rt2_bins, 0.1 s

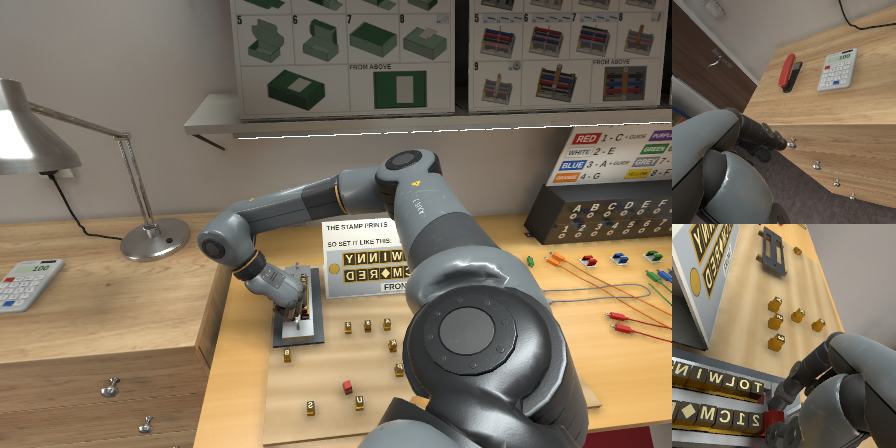R 442 -323 938, 0 0 -100, -94 -34 0, 0, tips 16 35 123, 24 58 125, 6 45 64, -14 42 57. L 569 208 1182, 0 0 -100, -100 0 0, 96, tips 17 13 122, 29 -106 123, 6 -107 125, -18 -107 121. Base. Head -51 38. Camera 105 -68 1493, 50 -61 -61, -78 -63 0

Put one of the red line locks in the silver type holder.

0 128 128 126 128 128 128 255 128 128 128 128 128 128 128 128 128 128 128 128 128 128 128 128 128 128 0 128 128 128 128 128 128 128 128 128 128 128 128 128 128 128 128 128
